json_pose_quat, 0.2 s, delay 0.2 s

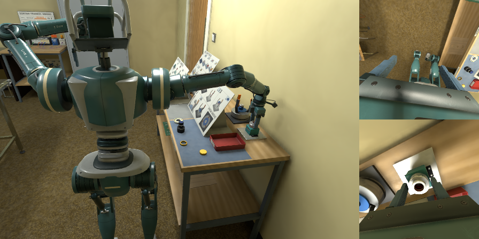R 181 -764 79, 1 0 -100, -99 10 -1, 59. L 382 166 373, 0 0 -100, 0 -100 0, 110. Base. Camera -797 -182 684, 86 -12 -50, -12 -99 3
{"right": {"position": [0.181, -0.764, 0.079], "rotation": [0.001, -0.671, 0.742, -0.005], "gripper": 0.059}, "left": {"position": [0.382, 0.166, 0.373], "rotation": [0.000, 1.000, 0.001, 0.000], "gripper": 0.110}, "base": [0.000, 0.000, 0.000]}

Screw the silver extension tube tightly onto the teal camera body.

{"right": {"rotation": [0.001, -0.685, 0.728, -0.004], "gripper": 0.053}, "left": {"position": [0.382, 0.167, 0.373]}}
